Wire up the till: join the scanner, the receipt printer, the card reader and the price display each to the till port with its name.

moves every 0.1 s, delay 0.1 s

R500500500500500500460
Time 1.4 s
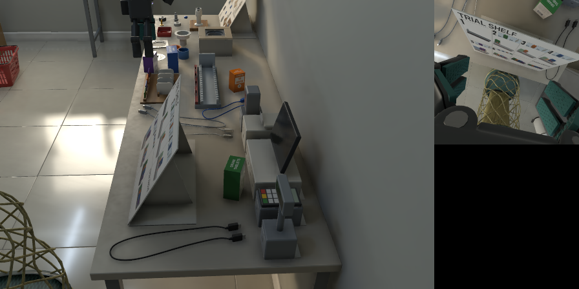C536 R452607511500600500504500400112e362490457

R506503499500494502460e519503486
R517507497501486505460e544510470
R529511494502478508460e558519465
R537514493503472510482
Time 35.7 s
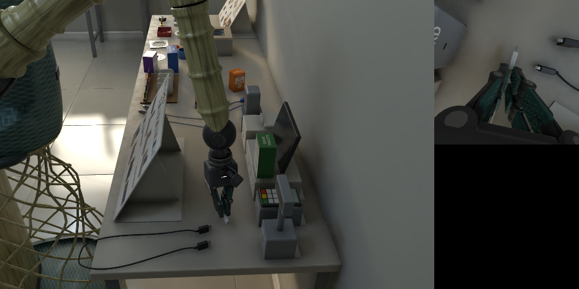C536 R504702455504599486403500474007e466531482

R502501465500512500500
R503501467499511500500
R502504474499508500500
R502507482500506500500
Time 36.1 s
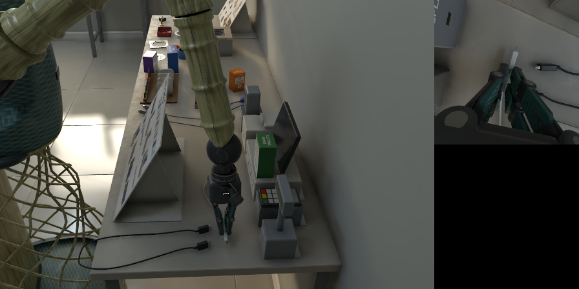C536 R504703440501599485400500492007e468533473

R500511490
R500512497
R500508500499500499500
hold
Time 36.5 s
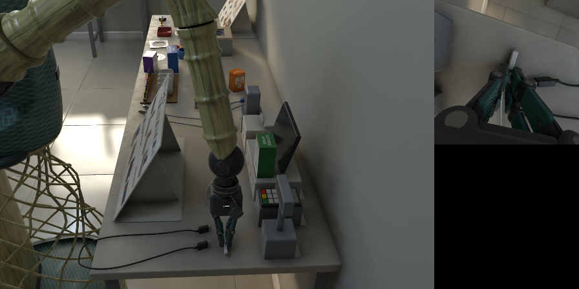C536 R505707435500599485400500497007e471538469

R499501501500500500500
hold
R500500500501500500515
hold
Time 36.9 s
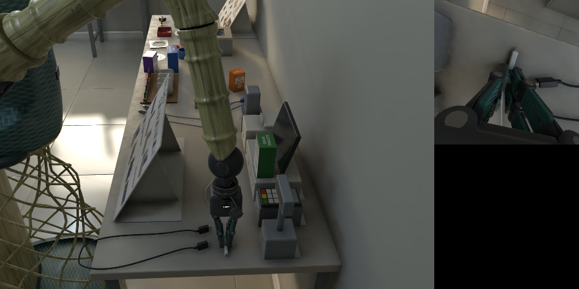C536 R505708435501599485400500497007e471538469

R500501501500500500500
R500500501
R500498501
R500490501
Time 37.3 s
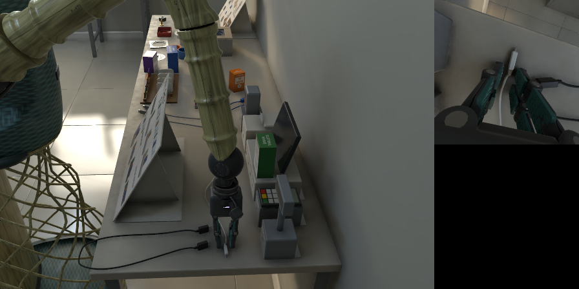C536 R505708435501599485400501497022e471538469

R499481501500499500528
R497478505500493500500
R495479509500486500500
R495480514500478500500
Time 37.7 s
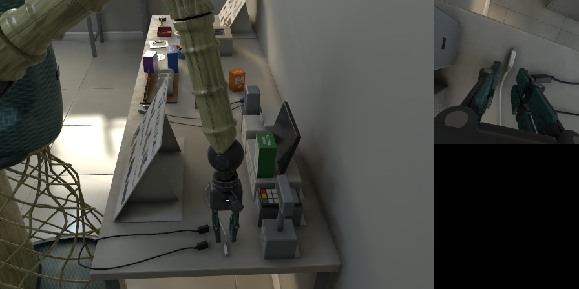C536 R504702436502599485400500493036e467532470

R494481517500471500500
R493482519500468500500
R492482520500467500500
R493484521500467500500
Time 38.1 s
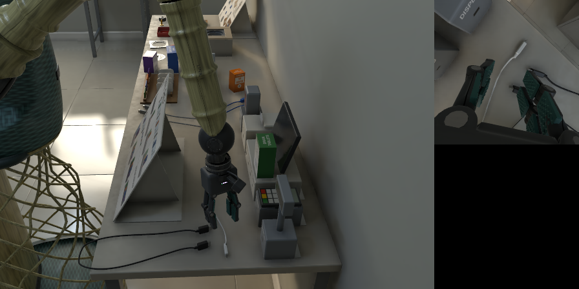C536 R502694442507599487409501459050e460523468

R494486522500467500500
R495488524500468500500
R496490526500468500500
R496493528500467501500
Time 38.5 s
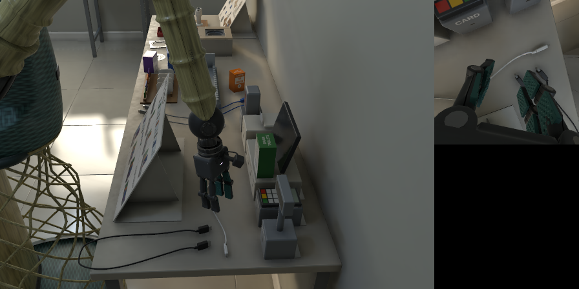C536 R500688451512599491440500420050e454516466

R497495529500468500500
R498497530501468500500
R499497531501467500500
R499497531500468500500e499501484
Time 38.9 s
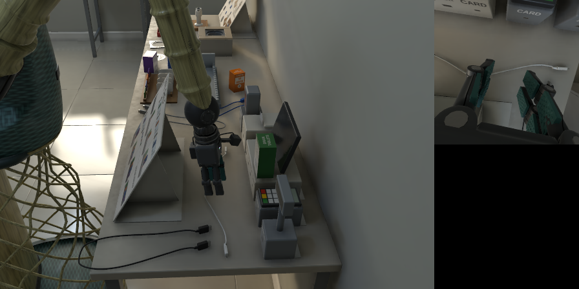C536 R498685465515599499492500400050e451514463

R498498531500468500500e500503482
R499498531500468500500e501505481
R499498530500468500500e503506478
R499497530501467500500e504509475
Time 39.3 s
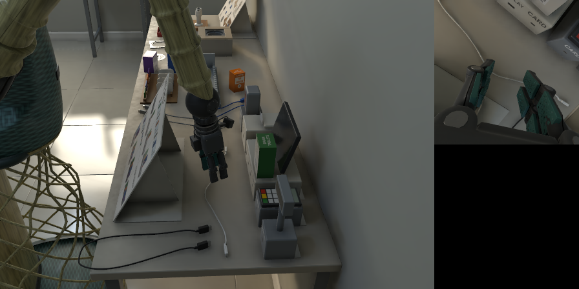C536 R498684479513599505541499409050e451515457

R498498529501468500500e505511474
R498498525500474500500e506512477
R499499519500480500500e505511481
R499499511501489500500e503507488
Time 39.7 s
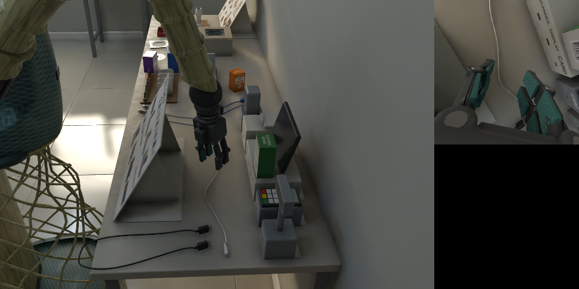C536 R498683491509599511578499437050e453518448

Re501503494
hold
R500500500500500500500
R501500502
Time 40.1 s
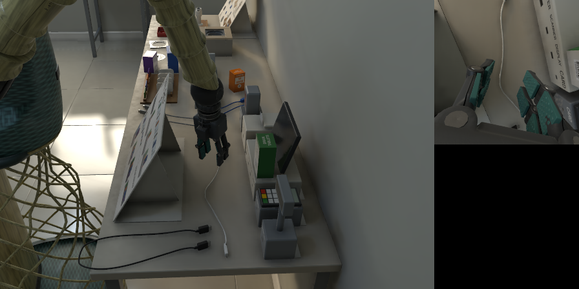C536 R498683494508599512583500445050e454520444

R503498511500496500500
R507495522500491500500
R511492536500485500500
R515490548500480500500
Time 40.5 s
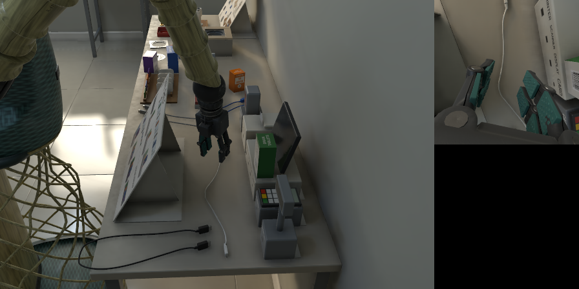C536 R499682499507599512587500451050e455522444

R518492555501475500500
R517497555501474500500
R514511544501481500500
R510524532501490500500
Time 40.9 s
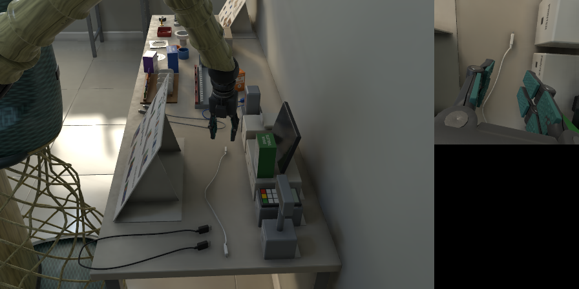C536 R506679518503599514598500479050e463531446

R505535518501496500500e520526520
R501540507e517524518
R499536501e513519515
R500527500e509513512
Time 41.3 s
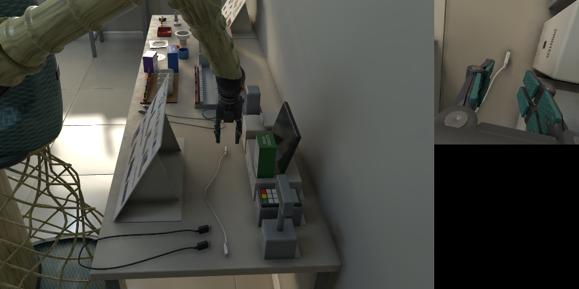C536 R510693530500599515600501494050e472543455

R500514499500500499500e505507506
R499504499
hold
hold
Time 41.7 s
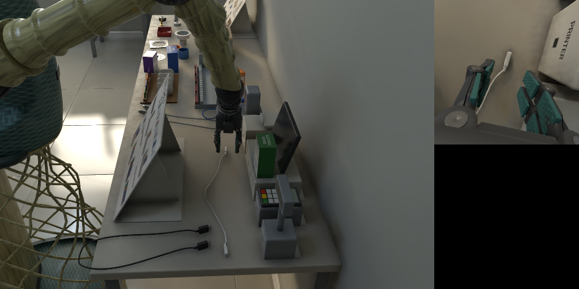C536 R510700530501599515600500494050e475547458

R499507501500501500490
R497514502
R497516502
R498513501
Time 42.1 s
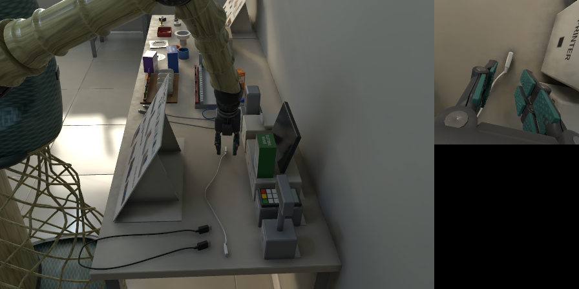C536 R509702530501599515600500493040e476548460

R499511500
R499509500
R500505500
hold
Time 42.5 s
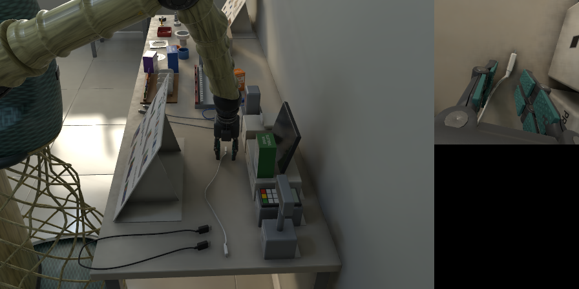C536 R509708531501599515600500493040e478551463

R500501501
R500501501500500500490
R500501501500500500490
R500501501500500500490
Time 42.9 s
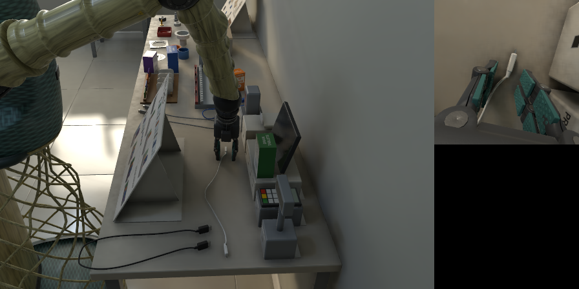C536 R509709531501599515600500493038e478551463

R500501501501500500490
R500501501501500500490
R500501500500500500480
hold
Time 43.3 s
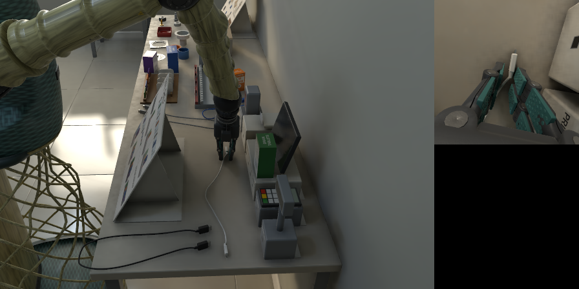C536 R509709531501599515600500493020e478551463

hold
hold
hold
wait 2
R499489498
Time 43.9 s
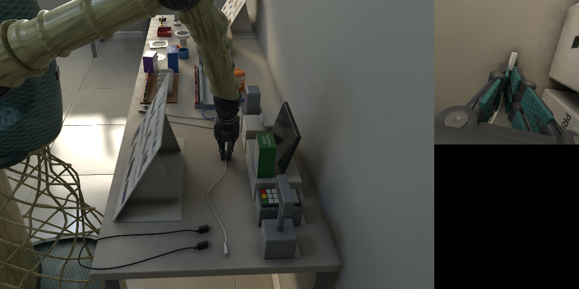C536 R509709531501599515600500493007e478551463

R499479495500502500500
R497478487500512500500
R495483479500524500500
R495486472500530500500
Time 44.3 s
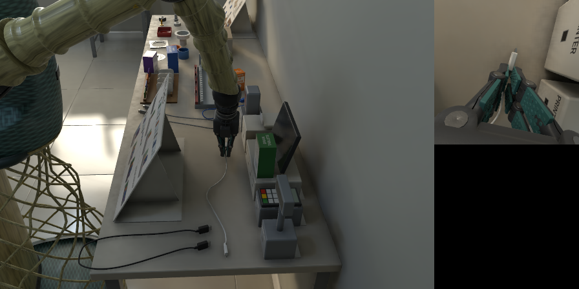C536 R508702528502599515599500485007e474545461

R495487468500532500500
R495489466500532501500
R497491465499532501500
R499494464499532501500
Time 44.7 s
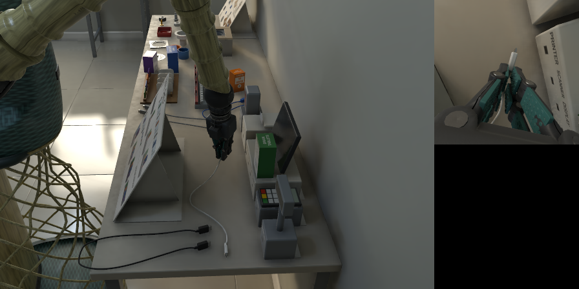C536 R506697516508599514584500446007e466531468

R500496463499533500500
R501498462499533500500
R502499462499532500500
R503500461499532500500
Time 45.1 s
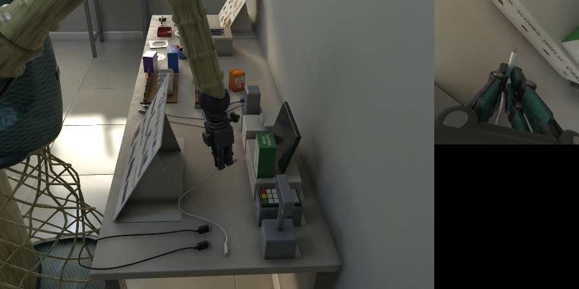C536 R506695500513599508548500412007e461524474

R504500461500532500500
R504500462500532500500
R504501463499532501500
R505503464499532501500
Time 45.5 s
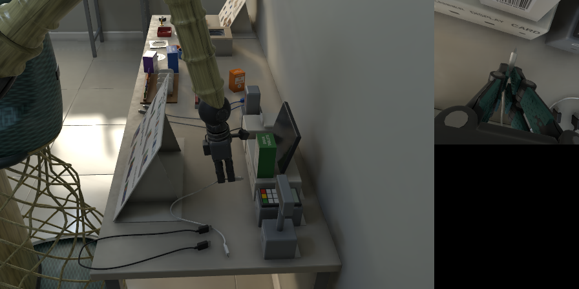C536 R507695480515599500494501400007e461523475

R505505464499533500500
R506507463499533500500
R507508464500532500500e508511495
R508508466500532500500e509512494
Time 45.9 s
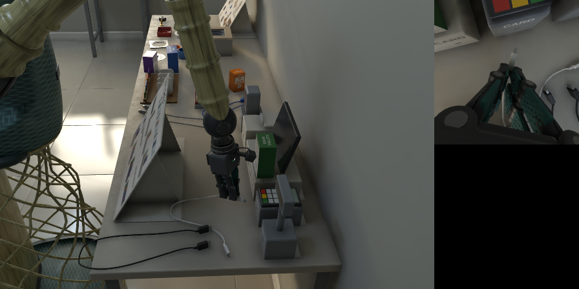C536 R509697464512599492447500416007e463526475

R508508467499532500500e509512498
R508508467499532500500e510514499
R507508468500532500500
R507507470500532500500
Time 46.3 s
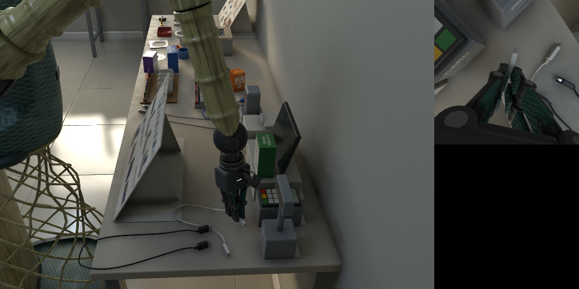C536 R512700449507599487413500451007e467531472

R507507471499530500500
R506508480499522500500
R503509489500514500500
R501511495
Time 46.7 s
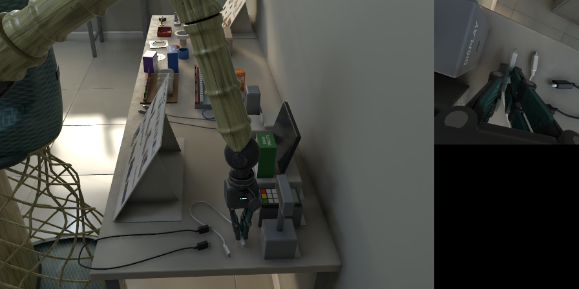C536 R515704437501599485400500492007e471537471

R499512498
R500508500
hold
R500500501
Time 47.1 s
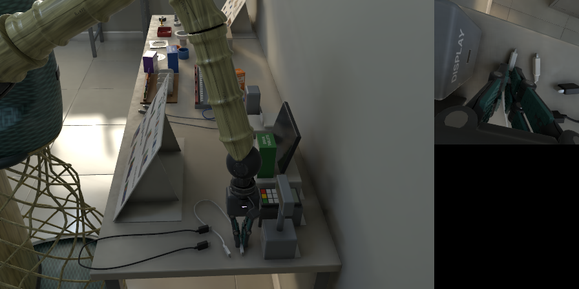C536 R515708435500599485400500498007e473541470

hold
R499500500500501500515
hold
hold
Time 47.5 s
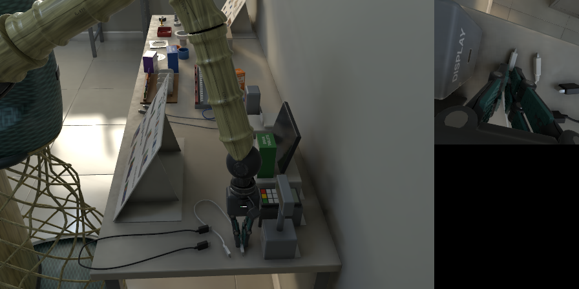C536 R515708435501599485400500498007e473541471

hold
hold
hold
R500499500
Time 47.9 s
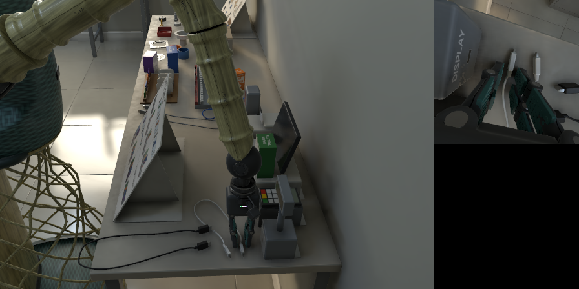C536 R515708435500599485400500498022e473541471

R500489500
R499478501500499500528
R497470507500496500500
R493469515500492501500
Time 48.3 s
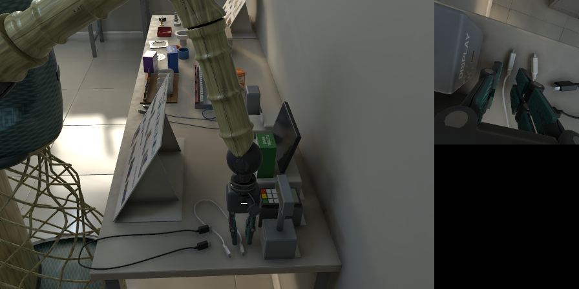C536 R515704435501599485400500498034e471537471

R488470527502482503500
R483472538503473504500
R479472544503469504500
R478472547504468504500
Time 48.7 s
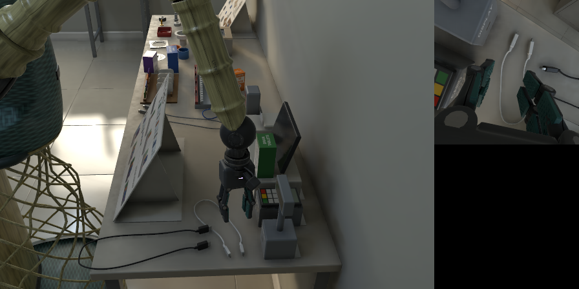C536 R511691447501599488404497472050e462525473

R480474547504467505500
R483478545504467505500e480480491
R486482547504469504500e484484493
R488485550504470503500e488488498
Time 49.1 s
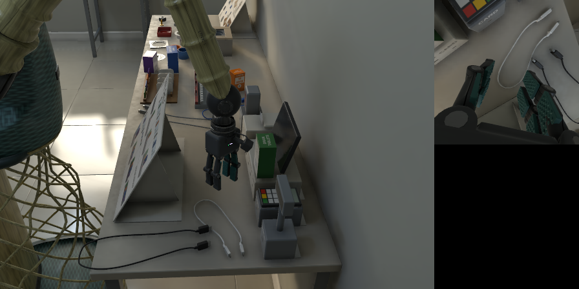C536 R503681465500600492425495434050e451513474

R490489554503469503500e493494501
R493493557503468502500e499499501
R496496555504468502500e502502501
R497498553504469501500e505504501
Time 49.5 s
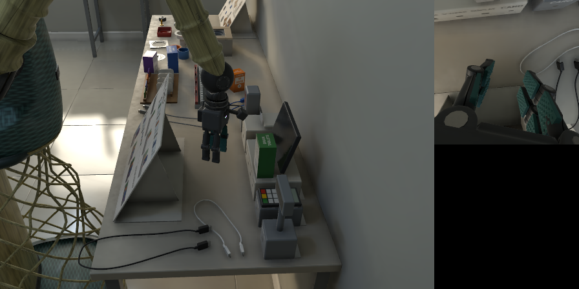C536 R498675490498600497470496405050e447509475

R496498553504468500500e506506501
R496497553504467500500e507507501
R496497554504467500500
R497497554504468500500
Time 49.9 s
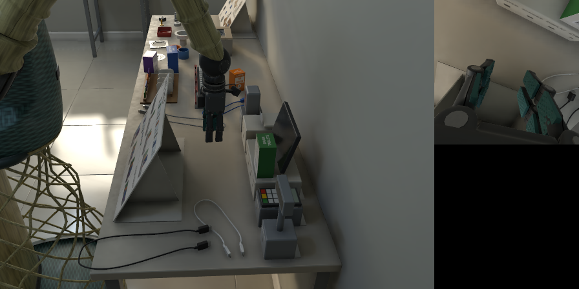C536 R497673514497600500519501402050e449511478

R496497554504468500500
R496497554504469499500
R495496556505469498500
R493497558505468498500e514515508
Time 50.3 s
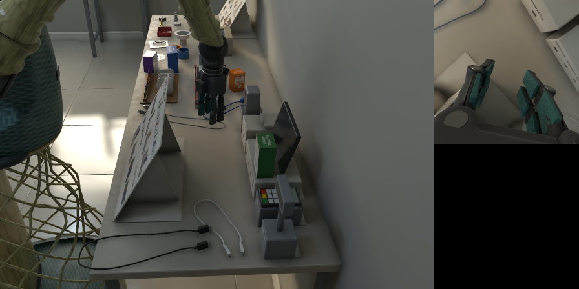C536 R496672537497600504563505423050e454516481

R487499555504469498500e513515510
R481501550504470498500
R475502544504469499500
R472502539503468500500
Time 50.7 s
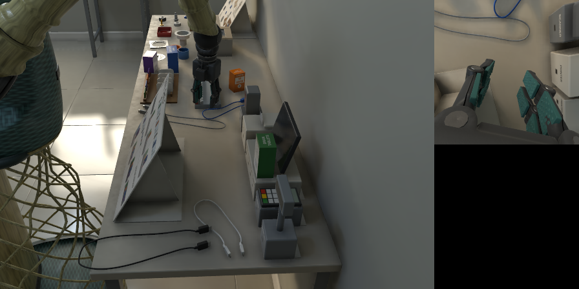C536 R491672561497600508592506461050e459522486

R467504537503468500500
R463504537503467501500
R461505537503467501500e513521512
R461505536503468501500e512521515
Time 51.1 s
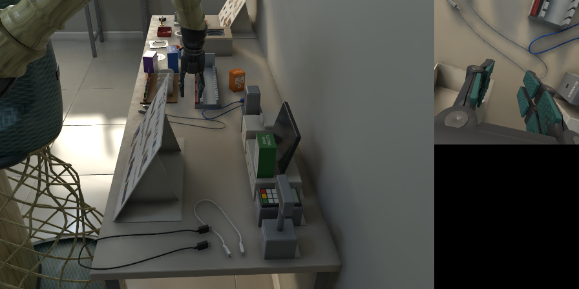C536 R477673579492599509599507510050e463529492

R463504533503468501500e511521517
R464503531502467501500e510521518
R463503532503469500500e507520521
R461503533504472500500e504517523
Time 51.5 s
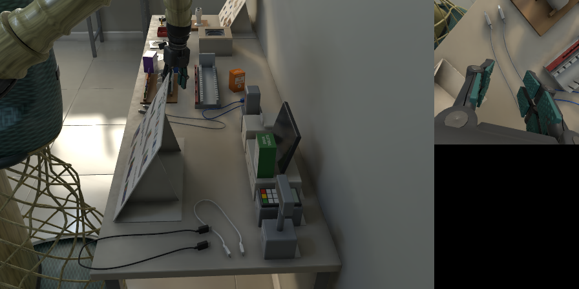C536 R461675594487599507582507557050e468538500

R461504531504471500500e504519524
R464508528505470500500e505522523
R473519522504478500500e505523523
R482531514502487500500e504524524
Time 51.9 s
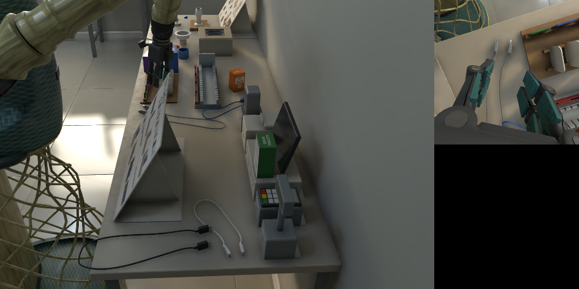C536 R444677608484599506548502588050e470546511

R490539508501494500500e503525523
R496541503e503523519
R500536500
R500527499
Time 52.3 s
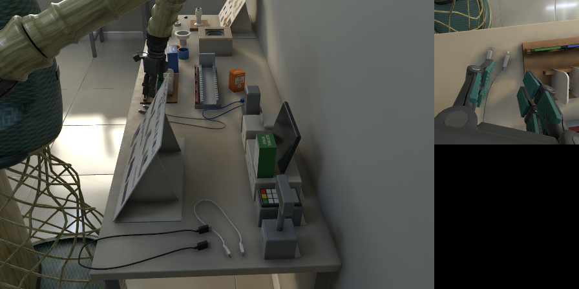C536 R439693612484598506537501593050e472557521

R500514499
R499504500
hold
R500499499
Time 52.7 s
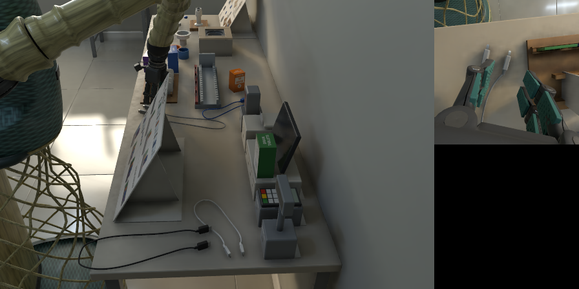C536 R439700612484598506537500593050e472561524

R501500499
hold
hold
R500500500
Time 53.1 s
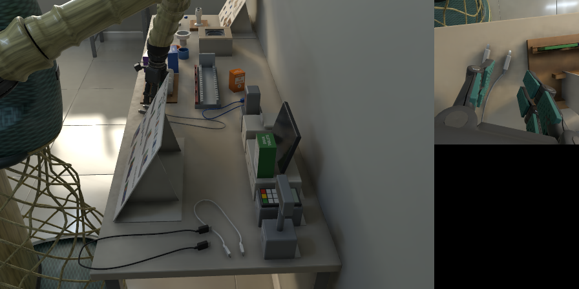C536 R439700612484598506537500593050e472561524

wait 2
R499508498500500500487
R498515497
R498516498
R500513499501500500500
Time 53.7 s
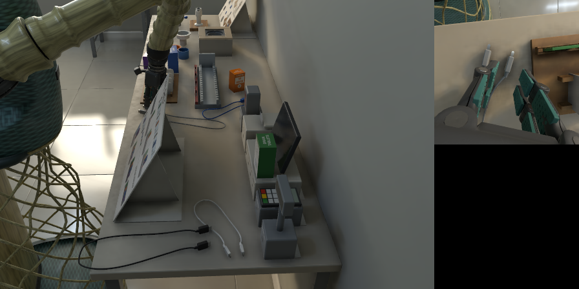C536 R439705611484598506537500593037e472562525

R500511499
R499510499e502508502
R499506500
hold
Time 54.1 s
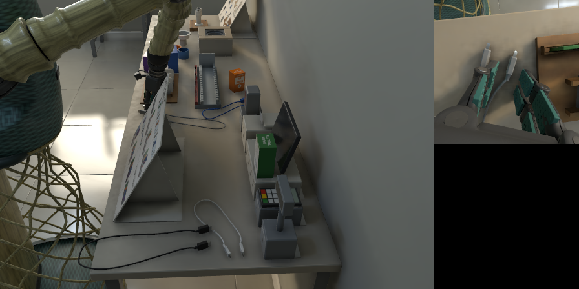C536 R439709611484598507537500593037e473565526

R499503501500499500469
hold
hold
hold
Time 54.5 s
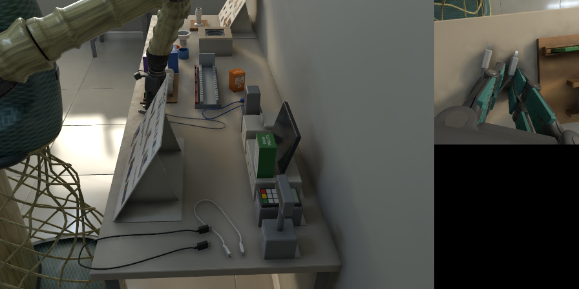C536 R438709611484599506536500593008e472565527

hold
hold
R500502501501500500497
R500502501501500500497
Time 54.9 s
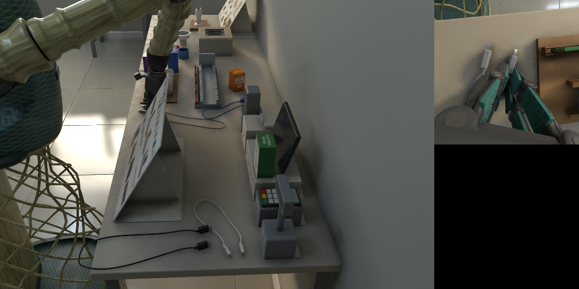C536 R438709611484598506536500593008e473566526

R500502501500500500497
R500502501500500500497
R501502501501500500497
hold
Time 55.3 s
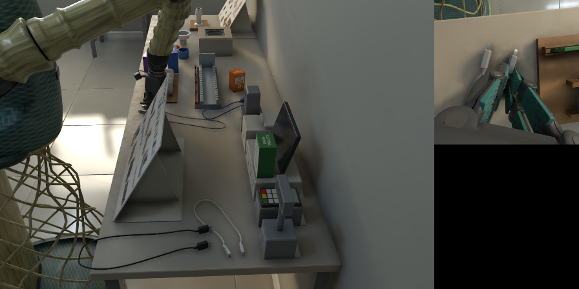C536 R438709611484598506536500593008e473566526

R501502501500500500500
hold
hold
R501491500
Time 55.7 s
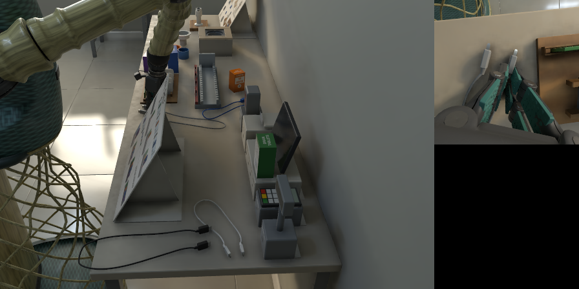C536 R438709611484598506536500593008e473566526

R501478500500500500500
R505467496494500502500
R509461489487501504500e505493483
R516457484479501507500
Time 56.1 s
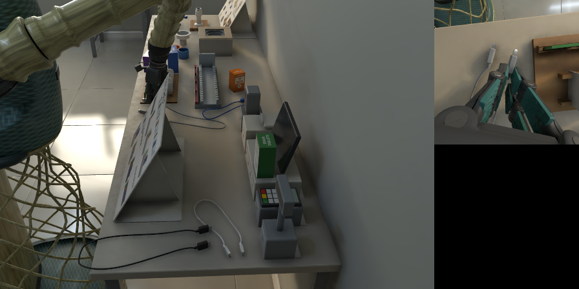C536 R439701610483598503537504593008e473561523

R520455480472501510500
R520454479469501512500
R520454479468501512500e495504515
R520457478468501511500e494508520
